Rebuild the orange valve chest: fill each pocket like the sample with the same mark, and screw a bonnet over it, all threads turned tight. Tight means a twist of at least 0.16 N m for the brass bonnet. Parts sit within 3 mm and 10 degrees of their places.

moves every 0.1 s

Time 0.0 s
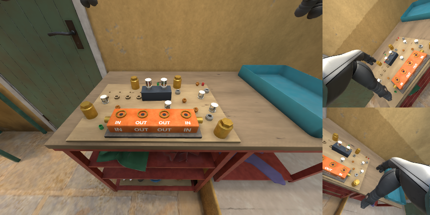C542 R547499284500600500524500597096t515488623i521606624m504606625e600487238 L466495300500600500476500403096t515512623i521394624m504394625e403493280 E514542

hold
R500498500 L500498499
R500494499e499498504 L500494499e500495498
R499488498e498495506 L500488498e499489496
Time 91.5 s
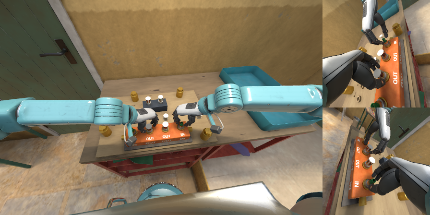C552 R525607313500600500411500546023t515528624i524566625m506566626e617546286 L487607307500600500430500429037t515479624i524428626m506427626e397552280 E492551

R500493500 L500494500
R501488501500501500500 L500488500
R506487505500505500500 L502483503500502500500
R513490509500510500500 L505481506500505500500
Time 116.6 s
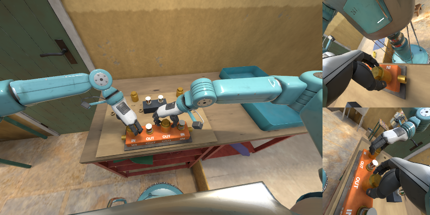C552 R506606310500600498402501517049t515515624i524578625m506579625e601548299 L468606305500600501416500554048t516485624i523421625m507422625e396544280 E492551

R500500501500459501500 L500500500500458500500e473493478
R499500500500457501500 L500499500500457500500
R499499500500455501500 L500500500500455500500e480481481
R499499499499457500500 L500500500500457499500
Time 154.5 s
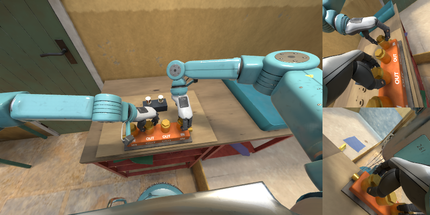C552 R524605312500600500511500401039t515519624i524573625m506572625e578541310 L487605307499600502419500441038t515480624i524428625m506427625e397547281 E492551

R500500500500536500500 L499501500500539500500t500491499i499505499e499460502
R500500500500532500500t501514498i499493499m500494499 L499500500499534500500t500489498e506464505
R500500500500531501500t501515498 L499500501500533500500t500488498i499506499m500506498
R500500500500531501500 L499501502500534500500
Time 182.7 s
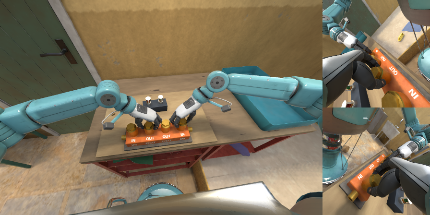C552 R525607312501600501403501477039t515520624i524573625m506573625e611548292 L487607307500600502400500502038t517480624i524428625m507427625e399559279 E492551

R500500500500545501500 L501500501500546500500
R500501500499544501500t502512498i499494499m500495499e512506486 L501500501500545500500
R500501500499545500500t502513498e506521489 L501500501500546500500t498485497i499506499m500506499
R501501500500546500500t502508499i500496499m500497499 L501500501500547500500t498491498i499504499m500504499
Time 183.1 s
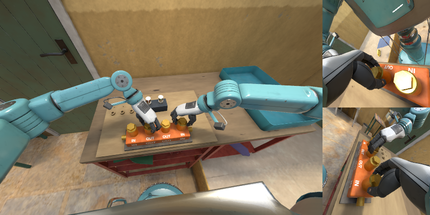C552 R525607312501600500408501540039t514520624i524573625m506573625e616551286 L487607307502600501422501563038t517480624i524428625m507427625e411559286 E492551

R501501500500549500500t501501500i500499500m500499500 L501500501500549501500t500499500i500501500m500501500
R500500501500543500500t500499500i500501500m500501500 L501500500500542501500t500501500i500499500m500499500
R500500501500525500500t500498500i500501500m500501500 L501500500500524501500t499502500i500499500m500499500
Rt501498500i500502500m500502500 Lt499502500i500498500m500498500
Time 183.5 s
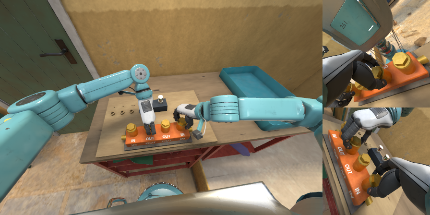C552 R524607312500600500443500582042t514518624i524574625m506575625e612558287 L487606307503600500466501594042t518483624i524426625m507426625e425558291 E492551

Rt501497500i500503500m500502500 L500500500500502501500t499502500i500498500m500497500
Rt500496500i499503500m500503500 Lt500503500i500497500m500497500
Rt500497500i500503500 Lt499502500i500497500m500497500
R500500500500499500500t500499500i500502500 L499500500501498500500t499501500
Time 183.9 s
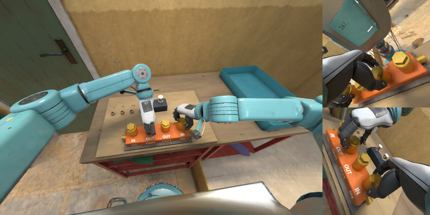C552 R524607312500600500444500583049t515515624i524578625m506578625e612558288 L487607307502600499468501595047t517485624i524423625m507423625e426558291 E492551

R500500500500483500500 L499500500501483500500t498500500
R500501500500464499500 L500501500500464500500i500499500m500499500e468503490
R501501500500455500500 L500500500500455500500
R500499500500455501500e506481499 L500500500500455500500
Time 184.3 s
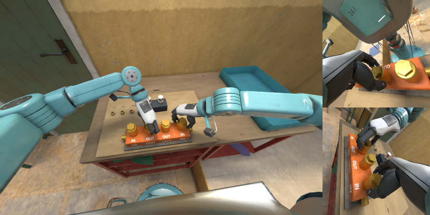C552 R525607312501600500415501553049t515515624i524579625m506578625e616553285 L487607307501600501432500573049t516485624i524422625m507421625e415559288 E492551

R500499501500456501500 L500500500500456499500
R500499501500456500500 L500500499499456499500
R500500500500455500500 L499500499499456499500
R499500499500453500500 L500500500500455500500
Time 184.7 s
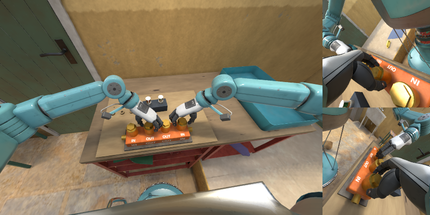C552 R525607313501600500400501492049t515515624i524579625m506578625e613550289 L487607307501600502402500518049t515485624i524422625m507421625e401560280 E492551

R499500499500452500500 L500500499500453500500
R500499499500450500500 L501500499500451499500e490513487
R500500500500449500500 L500500500500450499500
R499500500500449500500e461500524 L500500501500449499500
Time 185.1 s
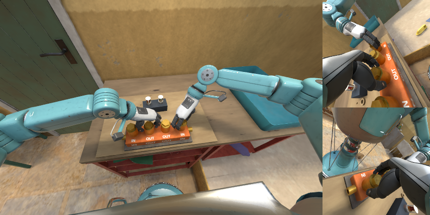C552 R525607312500600500430500428049t515515624i524579625m506578625e601553299 L487607307499600502413500451049t515485624i524422625m507421625e396564275 E492551

R500500500500450500500t501504500i500496500m500497500 L500499502500449500500t500496500i500503500m500503500
R500500500500450499500t501506500i500495500m500495500 L501499501500449500500t500495500i500505500m500505500
R500501500501449499500i500495500m500495500e461497516 L501500501500449500500t500495500i500505500m500505500
R500501500501449500500t500501500i500499500m499500500e463491514 L500501501500449500500t500496500i500504500m500504500
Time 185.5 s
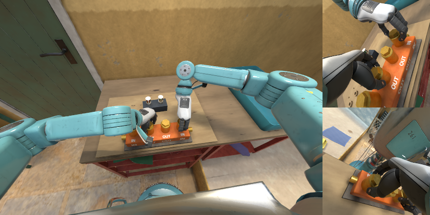C552 R525607312500600500496500400042t516518624i524574625m506574625e584552307 L487607307499600500469500405041t515482624i524426625m507425625e408572278 E492551

R500500500500459500500t500509499i499496499m500497499 L500500501501458501500t500493499m499503499
R500500500500495499500t501521495i499491498m500492497 L500500500501494501500t502482496i499507498m499508497
R500500500501530499500t502529492i498486497m500487496e519500495 L500501500500531501500t503472492i498512497m499513496
R500500499501547500500t502526493i499488498m500489497 L499500500500549501500t502475494i498511498m500511497
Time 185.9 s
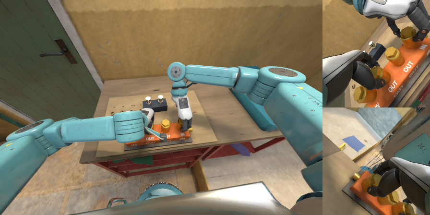C552 R525607312500600500510500400038t515521624i524573625m506573624e581550308 L487607307499600501482501402037t516479624i524428625m506427625e411574279 E492551

R500500499500551500500i499487497m500488497 L499500500500553501500t501476494m500512497
R500500499500551500500t502523494i499488497m500490497e541501482 L500500500500553500500t500478495m500511497
R500500500500551500500t502520495i498491498m500492498 L500500501500553500500t500481495i499509498m500509497
R500500500500550501500t502517497i498493499m499494499 L499500501500552500500t499484497i499507499m501507498
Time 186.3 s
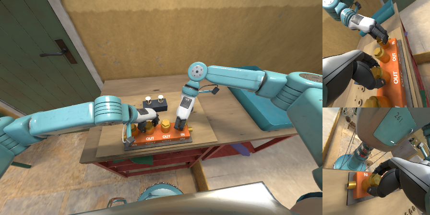C552 R525607312501600500440501420038t515520624i524572625m507572625e597551301 L487607307498600502419500441037t516480624i523428625m506427625e397565275 E492551

R501500500500548501500t502513497i499495499m500495499e537495476 L499500501499551499500t499487498i500505499m501506499
R501500500500548500500t502512498m500496499 L500500502499550499500t499489498m501505499
R500501500500548500500t502510498i499495499 L500500502500550499500t499490498i500504499m500505499
R500501500500546500500 L501500502500549499500m500504499
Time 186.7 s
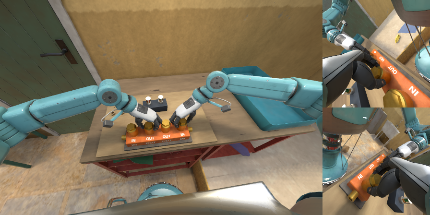C552 R525607313501600500402501478039t515520624i524573625m506573625e611549291 L487607307500600502401500510038t516480624i524428625m507427625e400560279 E492551

R500500500500545500500t502512498i499494499 L501500501500547500500
R500500499500545500500t502514498i499493499m500494499e513509485 L501500501500546500500t499488498m500505499
R501501499500545500500t502516497m500493498e507523487 L501500501500547500500t499486497i499506499m500506498
R501501500500547500500t501509498i500496499m500496499 L501500501500549500500t499492499i499503500m500503499
